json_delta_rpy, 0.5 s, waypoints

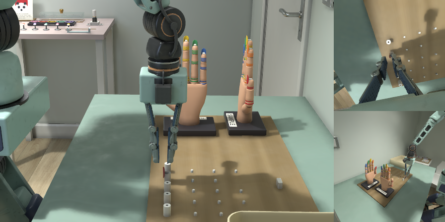R 381 30 80, 0 0 -100, 100 6 0, 17. Base. Camera 456 -952 546, -6 93 -35, 100 7 0

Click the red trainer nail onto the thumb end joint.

{"arm": {"position": {"x": 0.4, "y": 0.2, "z": -22.2}, "rotation": {"roll": -0.3, "pitch": -0.1, "yaw": 0.0}}, "base": {"forward": -0.1, "left": -0.1, "turn_left": 0.0}}
